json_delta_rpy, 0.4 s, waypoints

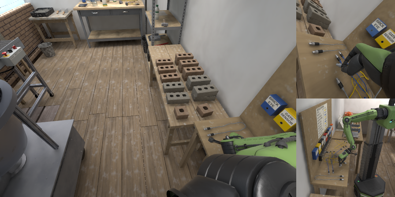R 141 -603 912, -11 -22 -97, 21 -96 19, 2, tips 16 35 124, 17 59 125, 7 46 62, -10 44 55. Base. Head -34 46. Camera 117 -46 1624, 58 -39 -72, -56 -83 0

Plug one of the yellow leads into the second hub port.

{"arm": {"position": {"x": -5.3, "y": 5.9, "z": 13.1}, "rotation": {"roll": -3.5, "pitch": 0.5, "yaw": -3.3}, "grip": 0.00, "thumb": {"thumb_x": 3.9, "thumb_y": 28.9, "thumb_z": -14.0}, "index": {"index_x": 4.5, "index_y": -29.1, "index_z": -15.0}, "middle": {"middle_x": 0.0, "middle_y": 0.1, "middle_z": 0.0}, "ring": {"ring_x": 0.0, "ring_y": 0.1, "ring_z": 0.0}}}
